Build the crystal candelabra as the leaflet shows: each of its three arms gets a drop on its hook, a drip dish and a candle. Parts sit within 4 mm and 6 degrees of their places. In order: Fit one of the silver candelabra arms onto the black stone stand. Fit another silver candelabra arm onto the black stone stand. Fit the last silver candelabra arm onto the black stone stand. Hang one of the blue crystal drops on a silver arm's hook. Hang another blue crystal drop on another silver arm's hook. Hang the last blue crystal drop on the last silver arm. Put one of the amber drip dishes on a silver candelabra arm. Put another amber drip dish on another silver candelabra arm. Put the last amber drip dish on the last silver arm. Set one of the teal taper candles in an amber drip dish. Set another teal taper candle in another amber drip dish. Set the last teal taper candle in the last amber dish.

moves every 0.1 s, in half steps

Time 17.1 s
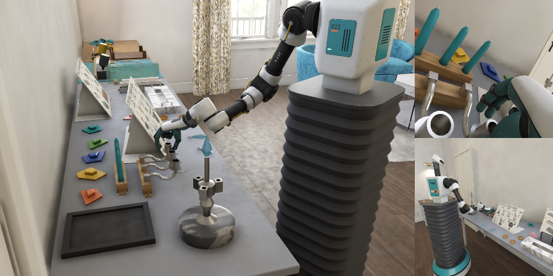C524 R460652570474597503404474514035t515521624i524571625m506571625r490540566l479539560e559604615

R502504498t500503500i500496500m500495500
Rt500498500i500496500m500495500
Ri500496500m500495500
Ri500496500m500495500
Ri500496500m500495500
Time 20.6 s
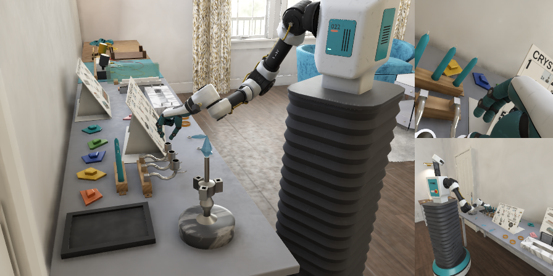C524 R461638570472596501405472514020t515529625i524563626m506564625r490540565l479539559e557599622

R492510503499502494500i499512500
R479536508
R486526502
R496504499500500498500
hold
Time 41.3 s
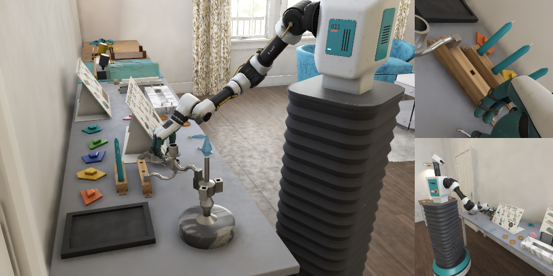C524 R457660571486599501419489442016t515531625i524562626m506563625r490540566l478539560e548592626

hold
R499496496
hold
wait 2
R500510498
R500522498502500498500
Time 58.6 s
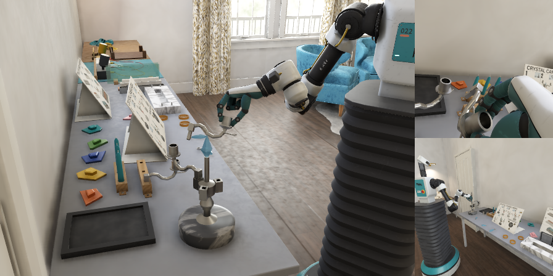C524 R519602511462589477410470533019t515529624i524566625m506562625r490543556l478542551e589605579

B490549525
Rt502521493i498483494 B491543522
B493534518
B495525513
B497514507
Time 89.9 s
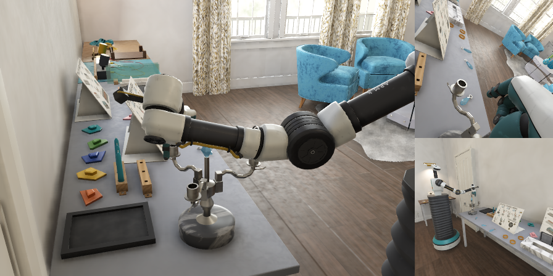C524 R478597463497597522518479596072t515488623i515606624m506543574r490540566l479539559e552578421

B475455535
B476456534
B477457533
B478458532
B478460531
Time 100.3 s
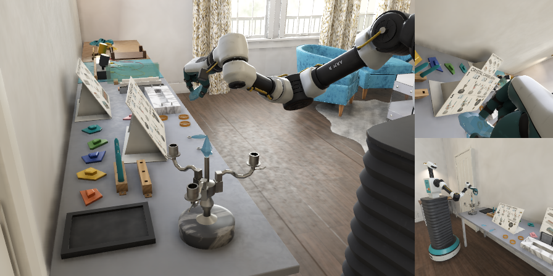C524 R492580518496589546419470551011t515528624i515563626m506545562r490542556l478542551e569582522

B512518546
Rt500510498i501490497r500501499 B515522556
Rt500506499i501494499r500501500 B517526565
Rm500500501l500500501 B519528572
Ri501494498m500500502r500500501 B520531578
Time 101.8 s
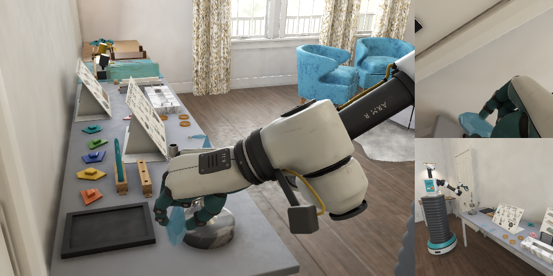C524 R490580355467589533406470487012t515527624i515564626m506545564r490543557l479541552e545582410

Rt500507498 B505508520
Rt501508498
Rt501507498
hold
hold
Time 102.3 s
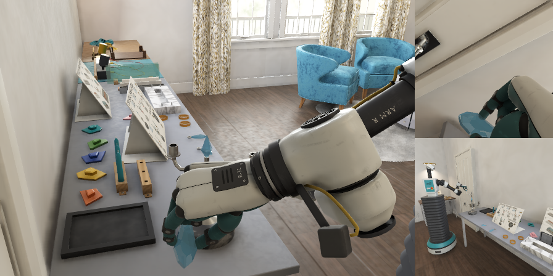C524 R494580345466589531406470482012t515527624i515564626m507544565r490543558l479541552e546582404

hold
hold
hold
hold
hold
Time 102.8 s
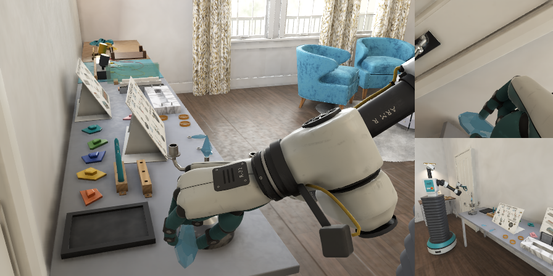C524 R494580345466589531406470482012t515527624i515564625m507544565r490543558l479541552e547582404

R499500502
R489516513510504497500
R477536530518510496500
R465556547526516492500
R461566556530518492500
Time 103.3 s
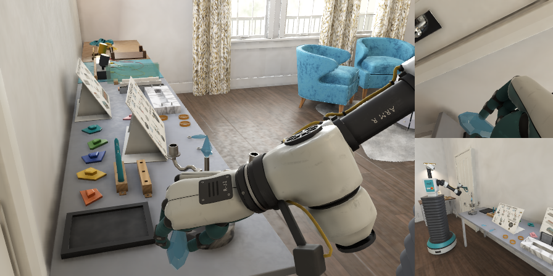C524 R490586351470586542404475485012t515527624i515564625m507544565r490543558l479541552e547582406

R464572566533518490500
R474572569532518492500t500508498i501492498
R481572574533518490500t500507499i501493499m500501499r500500499
R486574576533518490500m500501500
R491574580535518491500
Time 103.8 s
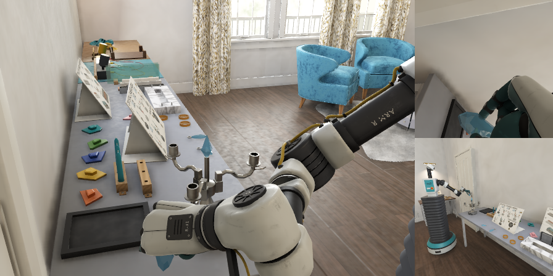C524 R484602367484574565401485493012t515527624i515564626m507544564r490543558l479541552e549585409

R495572581533518490500i501493498
R500572585533518490500
R499568587533518490500i501492497
R503570590533518490500i501493498
R503568590530518492500
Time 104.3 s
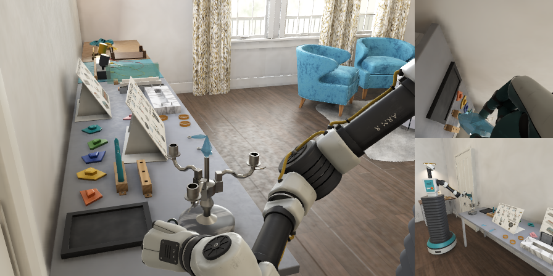C524 R483622391503551586400494507012t515527624i515564625m507545565r490543557l479541552e554590411

R506566591530518492500r500500501
R508562592531516490500t501508498
R516556593529514489500t501509498i501491498m500500499r499500500
R518550593527512490500t501511497i501490497r499500499l500501499
R521534586519508494500t501512497i502488497r500501498
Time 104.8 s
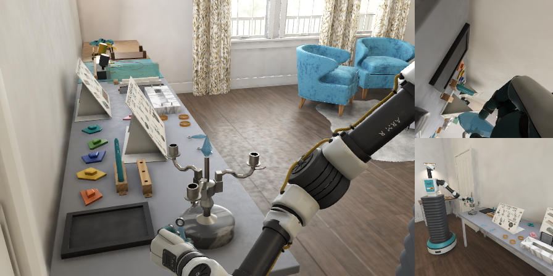C524 R485637414519526594402499520012t515528624i515564626m507545564r490542558l479541552e559594411

R518518570512506496500t500507498i501493498m500500499
R511504540505502498500t500509498i501491498
R506498515t500506498i500493498
Rm500500501r500499501l500499501
hold
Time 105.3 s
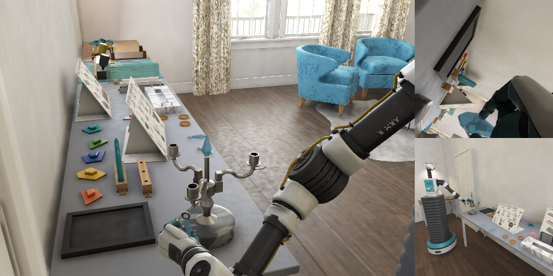C524 R488640424522521595403500522012t515527624i515564626m507545563r490543556l478542551e559594416

hold
R505496504
R507496511502500501500
R509496518
R508496520
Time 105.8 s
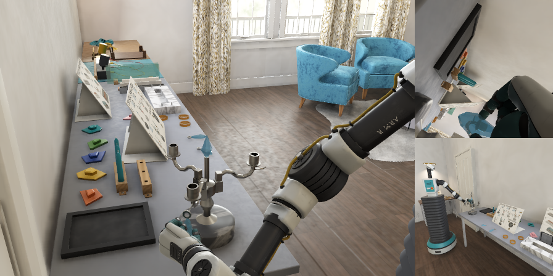C524 R488640426522520595403500522012t515527624i515564626m507545564r490542557l478541552e560594418

R507498517
R507500517
R507502517
R507500517
R505498517
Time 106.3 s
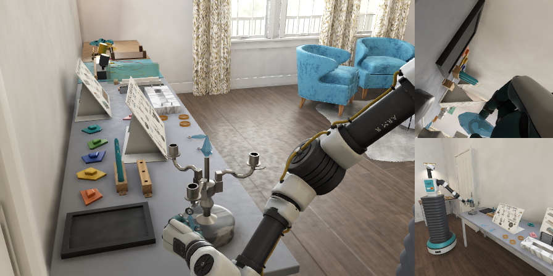C524 R489641431522520596403500522012t515527624i515564626m507545564r490542557l478541552e560593422

R506498515
R505500510
R504502506
R504502501
hold
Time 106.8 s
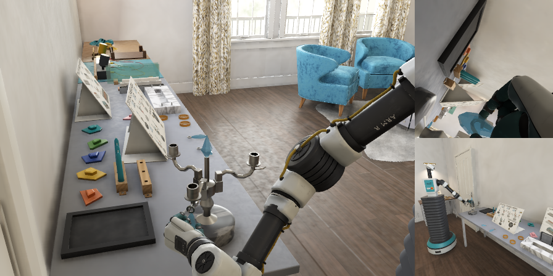C524 R490642433522520595403500522012t515527624i515564626m507545564r490542557l478541552e560593424

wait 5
R500494500
hold
hold
hold
Rt501505499i501495499
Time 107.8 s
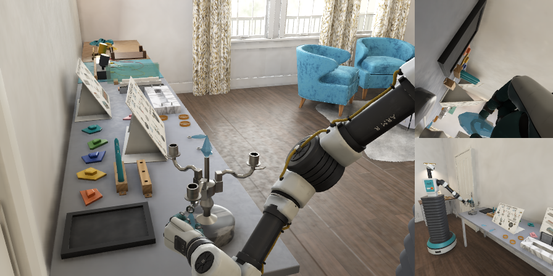C524 R490642433522520595403500522012t515527624i515564626m507545564r490542557l478541552e560593424

Rt500502500i500498500
Rt500499500i500501500
Rt500497500i500503500
Rt500495500i500505500
Rt500494500i500508499m500500502r500498503l500499503
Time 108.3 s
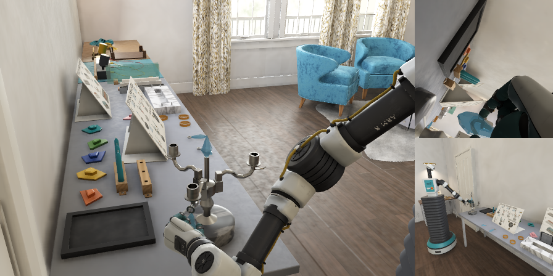C524 R490642433522520595403500522015t515525624i515566626m507545564r490542557l478541552e560593424

Rt500497500i500506499m500497505r500497504
Ri500503500m500498508r500499506
Rm500499507l501498503
Rr500501503l501498503
Rm500501502r500500502l501499503
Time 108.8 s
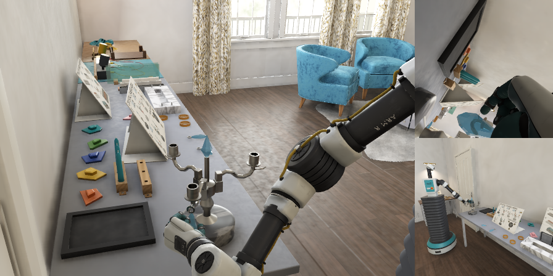C524 R490642433522520595403500522022t515521624i515573626m507543573r490541564l479538557e560593424

Rr500500502
hold
Rl500501501
R500494483t500499501i500501500
R492488455l500501501
R492490432l500500501
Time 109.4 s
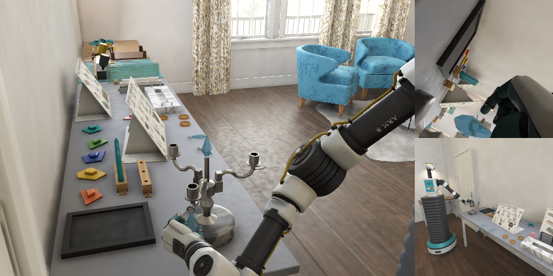C524 R489641430522520595403500522023t515520625i515573626m507544574r490541566l479539559e560594421

R500500422
R526524443501498496500
R558548484
R584564527501498496500
R594566552501498496500
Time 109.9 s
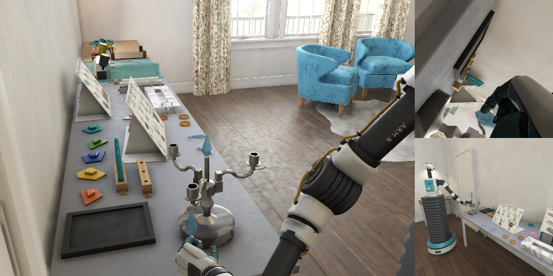C524 R500651423521519596402502521023t515520625i515574626m507544574r490541566l479539560e566600414

R592558564503498497500
R590550569
R589540573503500499500
R588532577501500498500
R591528580501500496500
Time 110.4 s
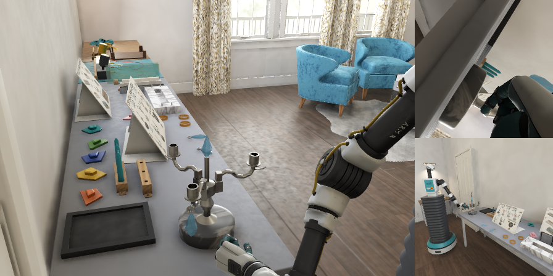C524 R521662441520517596402503520023t515520625i515574626m507544574r490541566l479539560e579602432

R591520580
R593514579
R596508578500498500500
R597500574
R599494575500500500500
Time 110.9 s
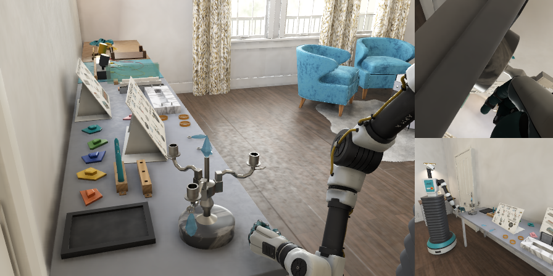C524 R544665461519517597402504519023t515520625i515574626m507544574r490541566l479539560e593598450

R597486574499502502500
R594482577499504502500
R586476581499504504500
R577470588498504506500
R563468586498504506500
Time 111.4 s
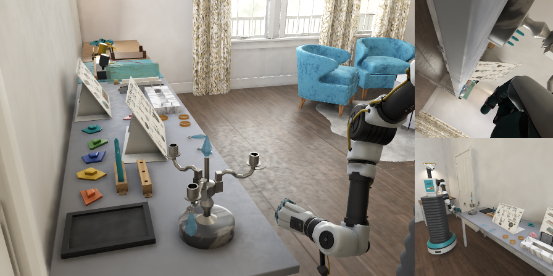C524 R565661481521519596402502521023t515520625i515574626m507544574r490541566l479539560e606586466

R549470578499504504500
R528478554499504504500
R512486527
hold
hold
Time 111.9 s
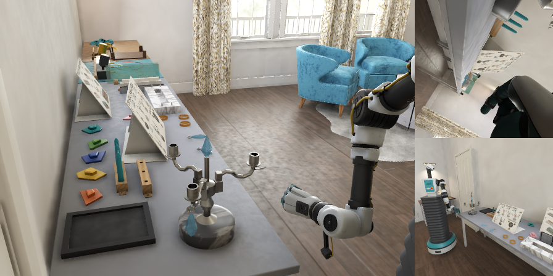C524 R570658491522520595403500523023t515520625i515574626m507544574r490541566l479539560e610578472

hold
hold
hold
hold
R501498498
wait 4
B498499500
B497497499
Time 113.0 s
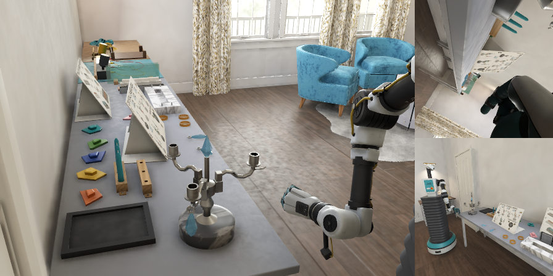C524 R570658491522520595403500523023t515520625i515574626m507544574r490541566l479539560e609579472

B495495499
B493494498
B490493498
B489491497
B487490497
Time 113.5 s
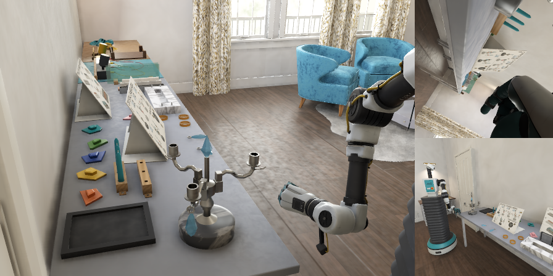C524 R569658496523520595403500523023t515520625i515574626m507544574r490541566l479539560e608578477

B486488497
B484487497
B482485496
B480484495
B479483495
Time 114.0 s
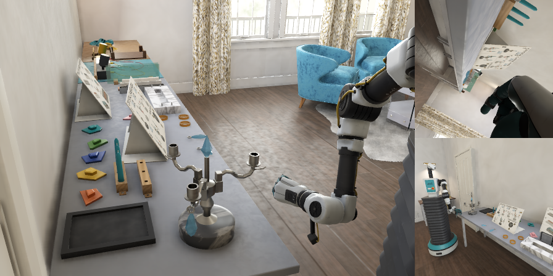C524 R566658506524520595403500525023t515520625i515574626m507544574r490541566l479539560e605578488

B478482495
B476481495
B474480494
B473478494
B472477494
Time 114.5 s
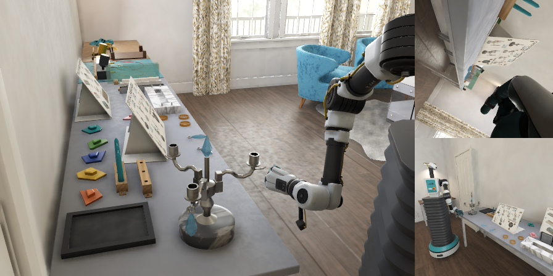C524 R562658524526520594404500527023t515520625i515574626m507544574r490541566l479539560e600578504

B470476493
B469475493
B468474493
B467473493
B466473492
